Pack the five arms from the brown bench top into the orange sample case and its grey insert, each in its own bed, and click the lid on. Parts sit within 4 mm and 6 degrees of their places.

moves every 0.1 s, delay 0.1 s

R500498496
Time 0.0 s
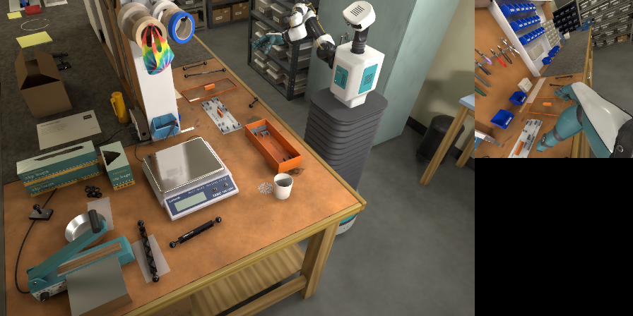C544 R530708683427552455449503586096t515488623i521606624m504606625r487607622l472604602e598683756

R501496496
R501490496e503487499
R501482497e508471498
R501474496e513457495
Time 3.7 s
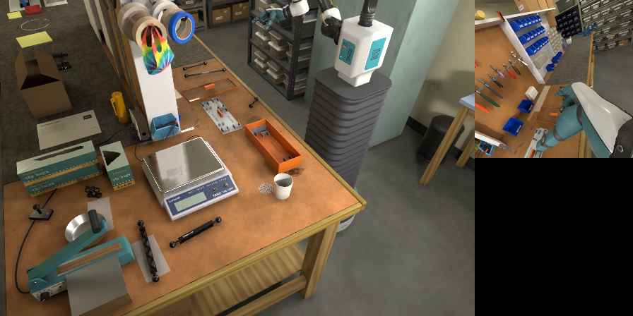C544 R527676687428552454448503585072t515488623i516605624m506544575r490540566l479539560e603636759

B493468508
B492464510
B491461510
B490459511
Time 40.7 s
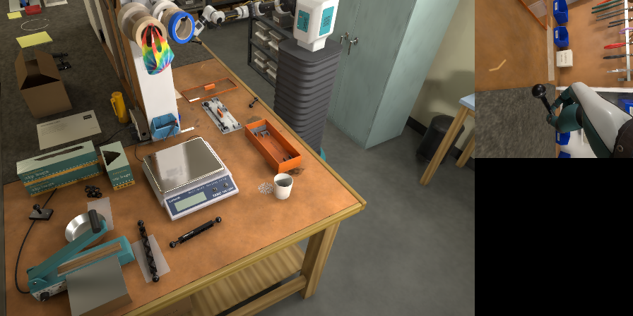C544 R421746793442579523463500407000t515537624i516558625m506544567r490541560l478540554e527713841

hold
hold
R502498500
hold
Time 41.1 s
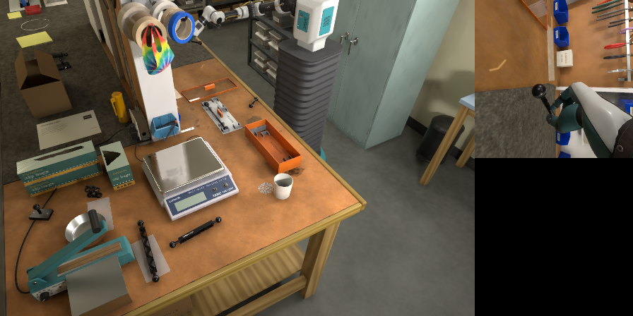C544 R421746793442579523463500407000t515537624i516558625m506544567r490541560l478540554e527713841

hold
B500501500
B501505501
B503511501
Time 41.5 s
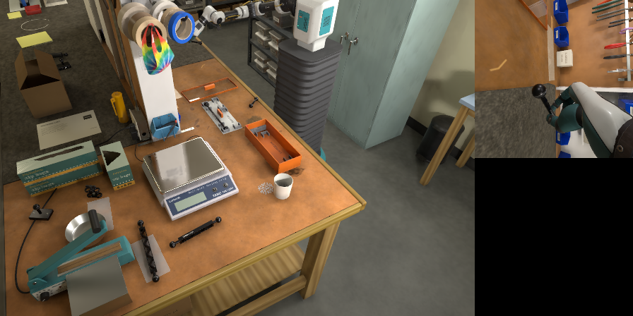C544 R421746793443579523463500407000t515537624i516558625m506544567r490541560l478540554e528713840

B505518502
B506524503
B508529503
B509535504
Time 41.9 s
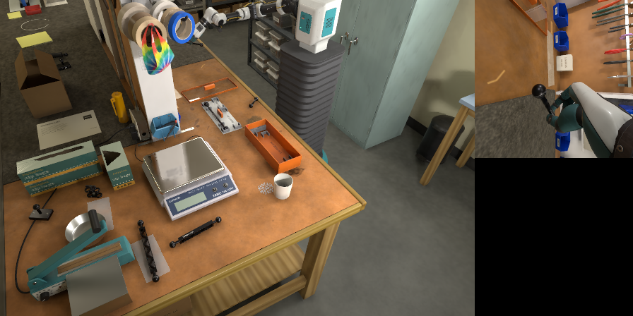C544 R425746782442578522464500407000t515537624i516558625m506544567r490541560l478540554e531713831

B510540504
B512545505
B513550506
Rt502505499r500501499l500500499 B514554506
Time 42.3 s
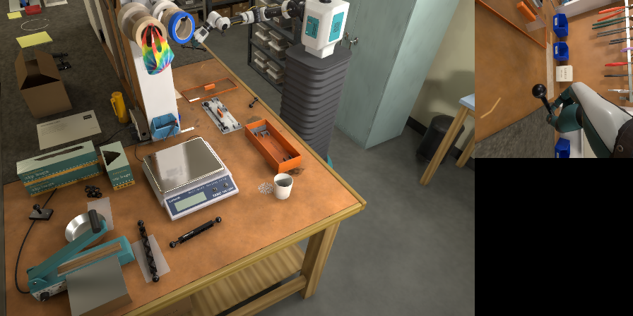C544 R432746762442579521465500406000t515537624i516558625m506544567r490541560l478540554e537713812

B515559507
B516561507
B516565507
Rt499506498 B517567507
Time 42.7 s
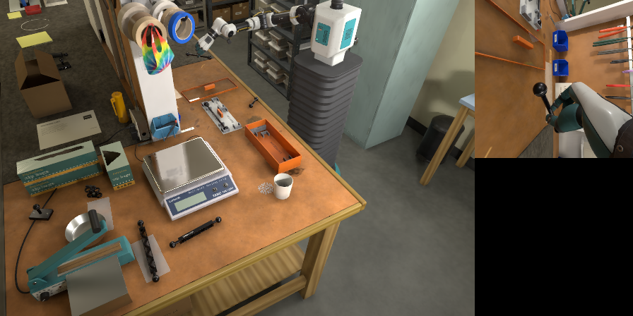C544 R442746733442579520467500406000t517537625i516558625m506544567r490541559l478540553e546713786

B518570508
B518572509
B518572509
B519573508
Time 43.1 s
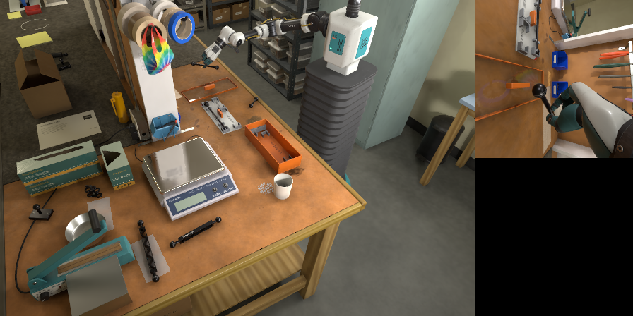C544 R455746700441578519469500405000t516537624i516558625m506544567r490541559l478540553e558713755

B519573508
B519574508
B518573508
B518570508
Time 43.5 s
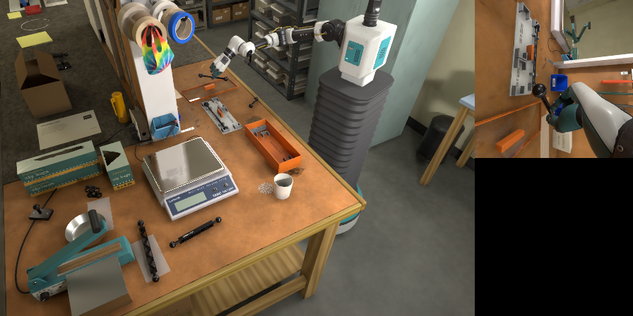C544 R469746667441579518472500404000t516537624i516558625m506544567r490541559l478540553e570713725

B517568508
R500499501 B517566508
B516563507
B515560507
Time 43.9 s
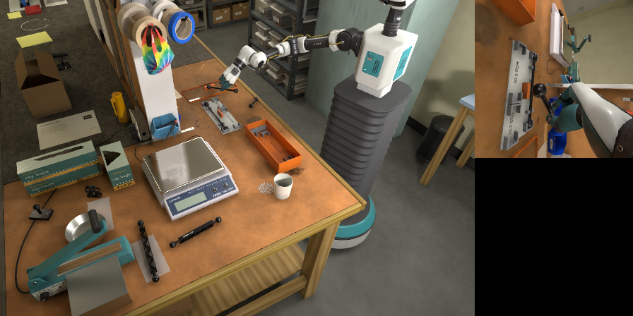C544 R482746637440579516474500403000t516537624i516558625m506544567r490541559l478540553e582713697

B514556506
B514553506
B513548505
B511544505
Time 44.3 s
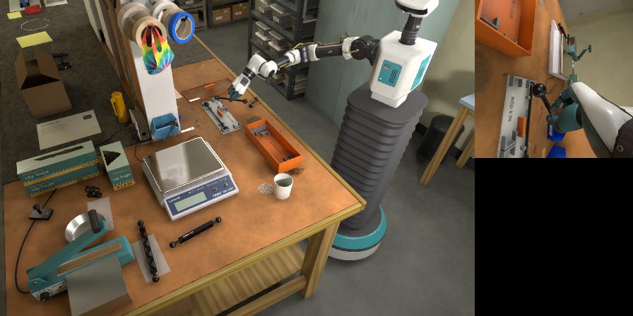C544 R493746614440578515475500403000t516537624i516558625m506544567r490541559l478540553e592713675

B509538505
B508532504
B507526503
B506521502
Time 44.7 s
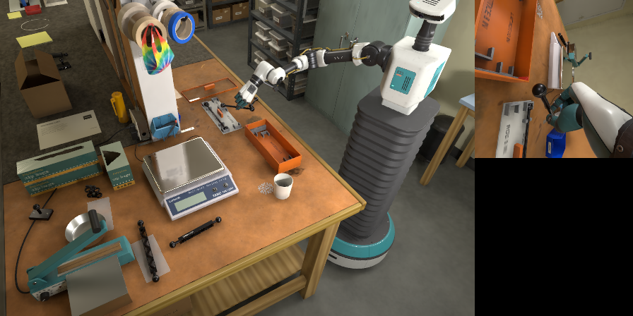C544 R501746599440578515477500403000t516537624i516558625m506544567r490541559l478540553e599713661

B504515502
B502509501
R502498500
hold
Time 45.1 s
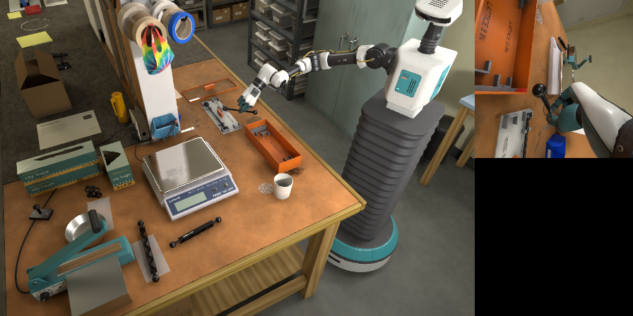C544 R503746594440578514477500403000t516537624i516558625m506544567r490541559l478540553e601713657

hold
hold
hold
R499501504500507500500
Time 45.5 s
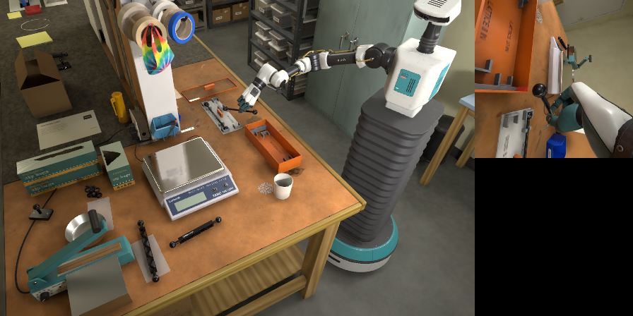C544 R503746595440579514477500403000t516537624i516558625m506544567r490541559l478540553e601713657

R494505511500514500500
R491508515500517500500
R491508515500517500500
R491507515500518500500
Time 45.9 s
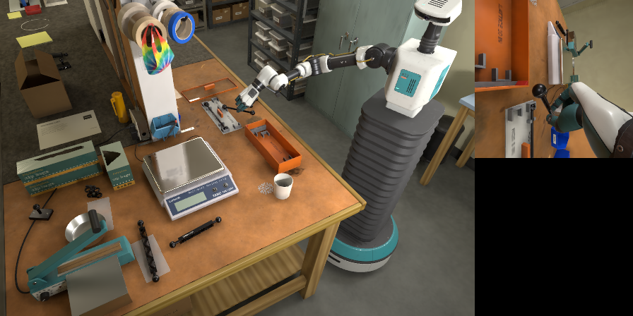C544 R500749601444579526457500410000t515537624i516558625m506544567r490541559l478540553e602720653

R491507515501518501500
R491507514501518501500
R492507514500517500500
R492507515500517500500
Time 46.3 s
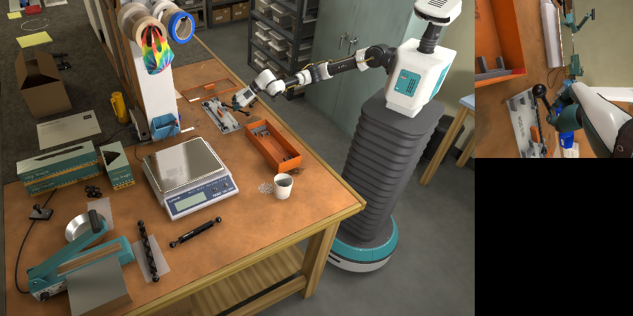C544 R496753607453579539436500423000t515537624i516558625m506544567r490541559l478540553e602728645

R491507515501518501500
R491507515501518501500
R491507515501517500500
R491506515500517500500
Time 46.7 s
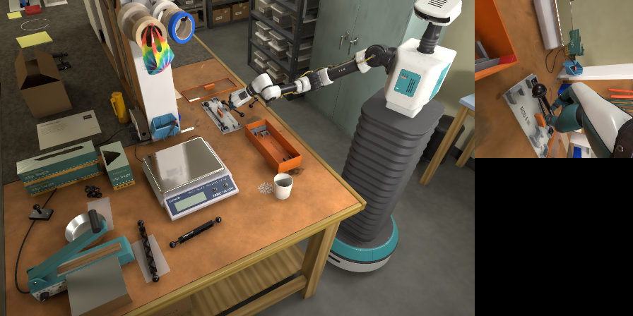C544 R492757614464579550419500441000t515537624i516558625m506544567r490541559l478540553e601732635

R492506514500516500500
R495503508501511501500
hold
R502498500
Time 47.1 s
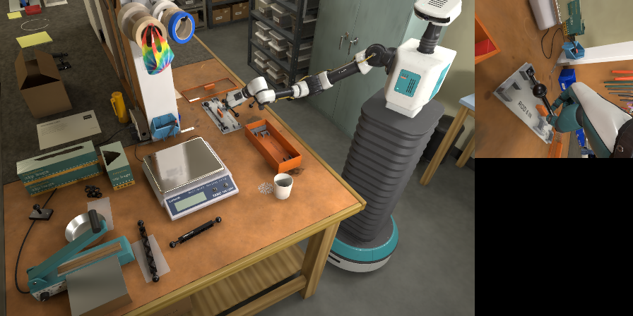C544 R489759618472579555411500455000t515537624i516558625m506544567r490541559l478540553e599733628

hold
hold
hold
hold
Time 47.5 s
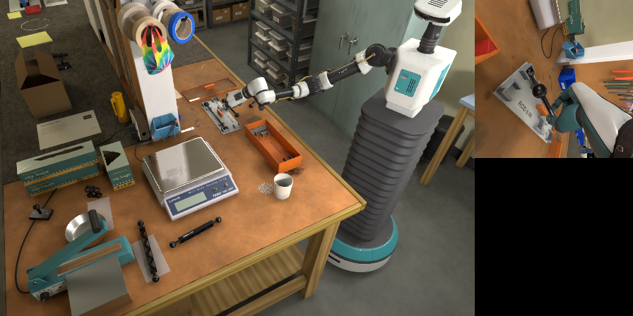C544 R490759619472578556411500455000t515537624i516558625m506544567r490541559l478540553e599733628

R501496500
hold
hold
hold
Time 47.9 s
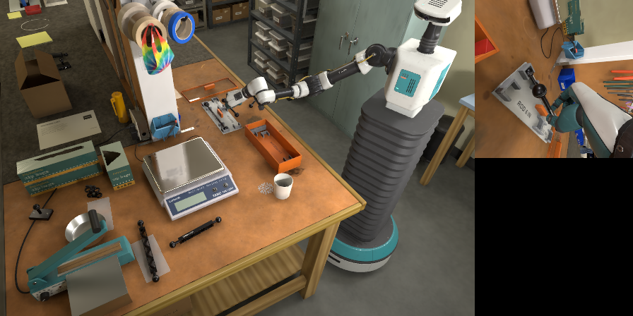C544 R489759619472578556411500455000t515537624i516558625m506544567r490541559l478540553e599733628

R502514502
R502529503500501500500
R502536503
R501528500
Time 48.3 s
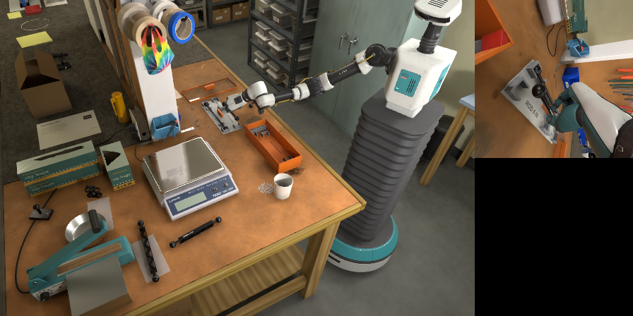C544 R489770620473578556410500456000t515537624i516558625m506544567r490541559l478540553e600735626

R502521499
R502514499
R502506500
hold
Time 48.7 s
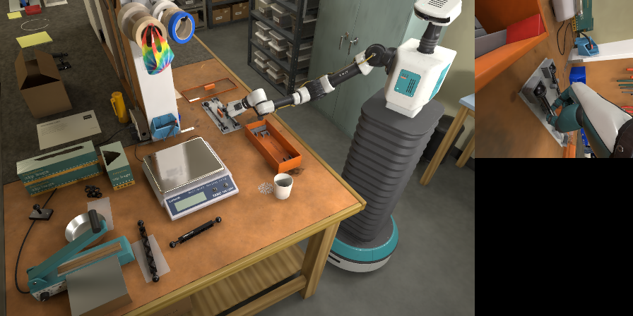C544 R489776619473578556410500456000t515537624i516558625m506544567r490541559l478540553e601737624

R502498500
hold
hold
Rt500503499i500498499
Rt500499500i500499500
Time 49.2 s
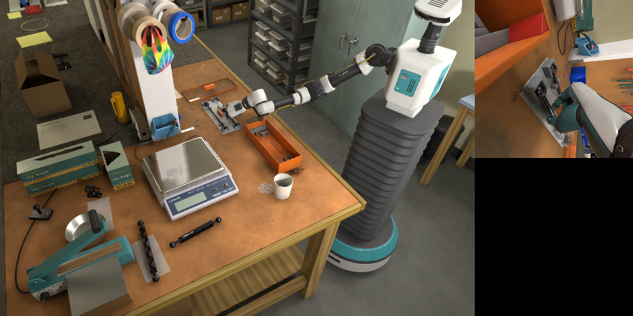C544 R489776620473578556410500456000t515537624i516558625m506544567r490541559l478540553e601737624

Rt500498500i500502500
Rt500497500i500503500
hold
Rt500497500m500500501r500500501l500500501
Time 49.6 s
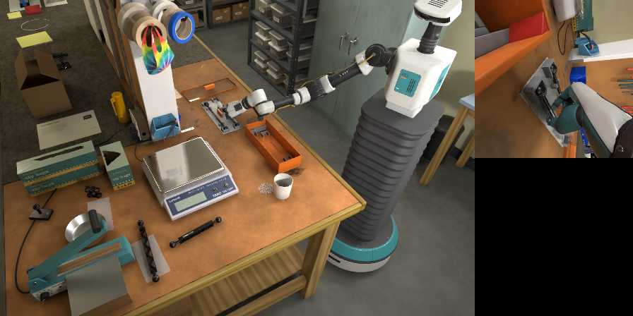C544 R489776620473578556410500456004t515534624i516561625m506544567r490541559l478540553e601737624

Rm500499503r500499503l501499502
Rm500498504r500498503l501498503
Rm500499504r500498503l501498503
Rr500499503
Rm500500502l500500502
R501496500m500500502r500500502
R502484500
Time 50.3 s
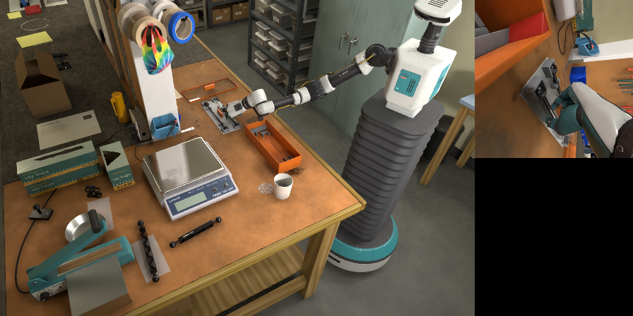C544 R489776620473578556410500456005t515532624i516561625m506543572r490539564l479538558e601737624

R503470500m500501502r500501502l500501501
R507460500499501502500
R513458498498502503500l500501501
R523464494495503505500
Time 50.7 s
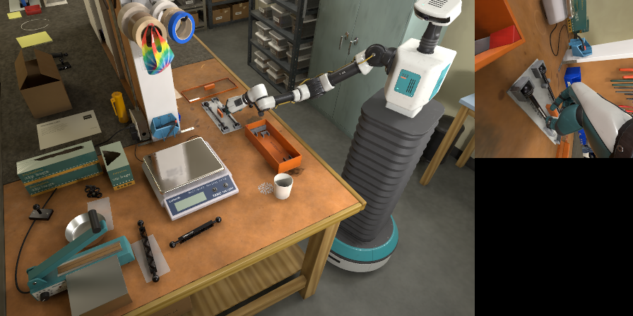C544 R491764619472578555410498456005t515532624i516561625m506543574r490540566l478539559e601735631

R532473490493505508500
R537479488492506510500
R539479486492507510500
R540479485491507510500
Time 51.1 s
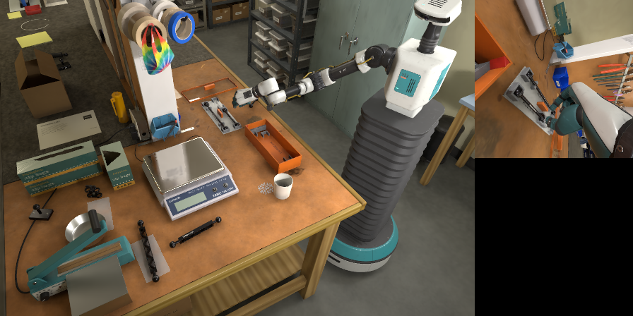C544 R503754615466579550409484463005t515532624i516561625m506543574r490540566l478539559e607733646

R542477484491507511500
R543476484491507511500
R544475483490508512500
R545476483489508512500
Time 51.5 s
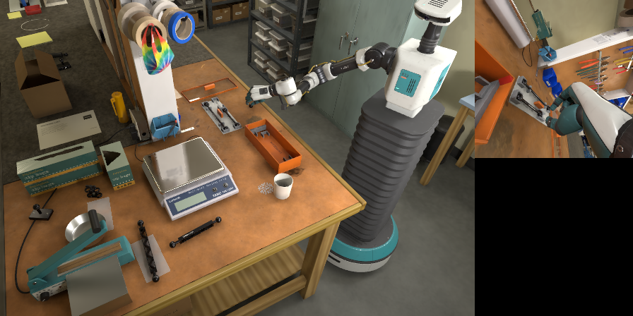C544 R520745608457579543410465475005t515532624i516561625m506543574r490540566l478539559e612731656

R546476482489508512500
R545476482490508512500
R542477483491508511500
R528485489495505507500
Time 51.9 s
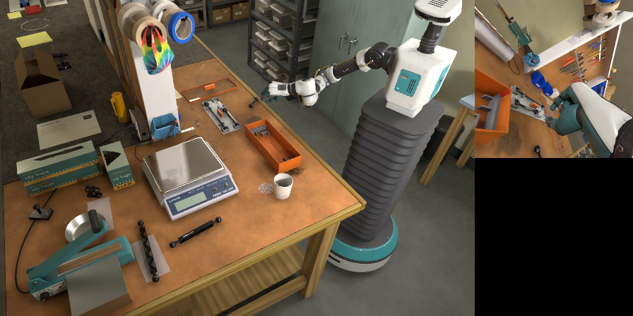C544 R538735601448577536416447491005t515532624i516561625m506543574r490540566l478539559e622744648

R511494495498503503500
R501499499
hold
hold
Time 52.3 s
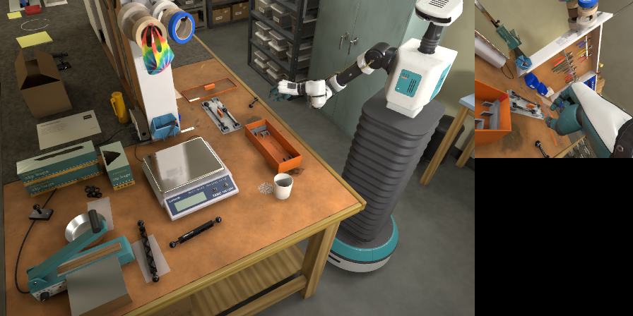C544 R542733600446576536418443496005t515532624i516561625m506543574r490540566l478539559e624747644

hold
hold
R501499496
R500499496
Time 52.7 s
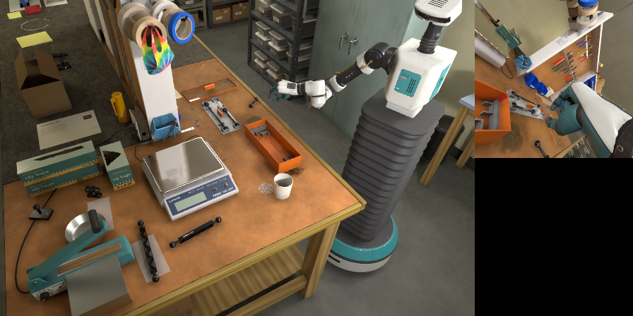C544 R542733600446576536418443496005t515532624i516561625m506543574r490540566l478539559e624748643

hold
R500499498
R501499498
hold
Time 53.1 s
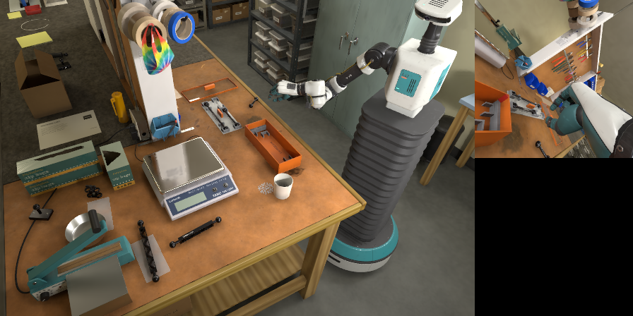C544 R542733599446576536418443496005t515532624i516561625m506543574r490540566l478539559e624749642

B500501500
B502505498
B504512496
B506519494
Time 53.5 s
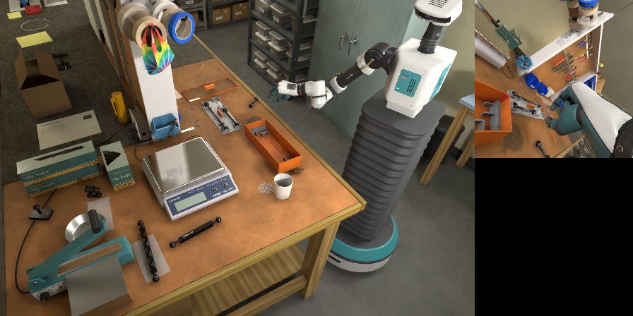C544 R543733599446576536418443497005t515532624i516561625m506543574r490540566l478539559e626749640

B509527491
B512535489
B514542486
B516547485
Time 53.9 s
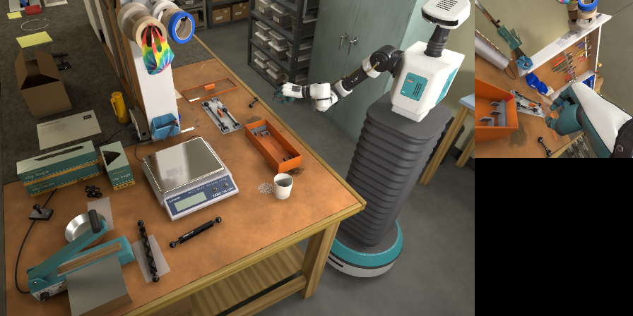C544 R550733591447576537418443499005t515532624i516561625m506543574r490540566l478539559e635750628

B518552483
B520556481
B521561479
B522564479
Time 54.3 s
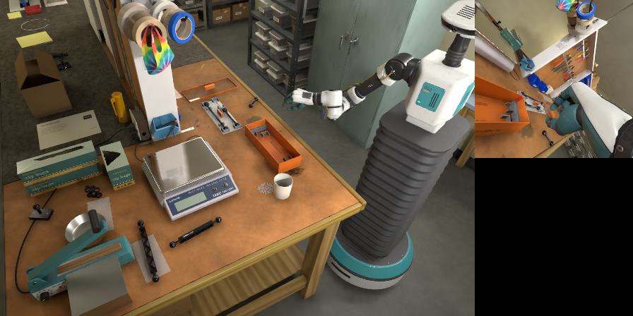C544 R561733577449576540418443503005t515532624i516561625m506543574r490540566l478539559e648749610

B523567478
B524568478
B525570477
B525570477
